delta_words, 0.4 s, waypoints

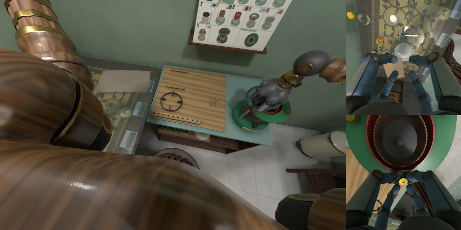R 462 560 319, 0 100 0, -49 0 -87, 32, tips 0 -26 179, 26 0 179, 0 26 179, -26 -1 179. L -694 345 169, -1 100 0, 69 0 72, 50, tips 0 35 179, 35 0 178, 0 -34 179, -35 0 179. Base. Camera 1557, 0 91 42, 100 0 0

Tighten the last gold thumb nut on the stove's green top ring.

R down 3 ccw 44 open 1t500500500i500500499m500499500r500500500 L right 0 open 1t500500500i500500500m500500500r501500500 B500500500
